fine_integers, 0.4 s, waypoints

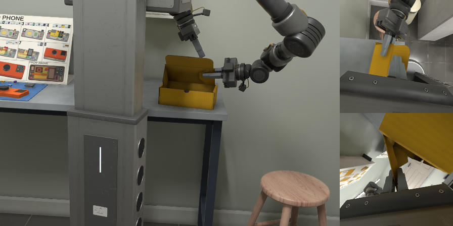R 388 -204 128, 5 99 -16, -71 -8 -70, 8. L 352 -185 210, 3 -50 -87, -100 -6 0, 0. Base. Camera -1236 -452 495, 92 22 -31, 25 -97 5
38821,-20382,12844,-16129,7211,5387,806,35235,-18538,20957,19877,-18740,5323,0,0,0,0

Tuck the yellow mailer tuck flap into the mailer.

38838,-20364,12836,-16125,7227,5339,18,32476,-18757,15932,19861,-18742,5336,0,7,1,0
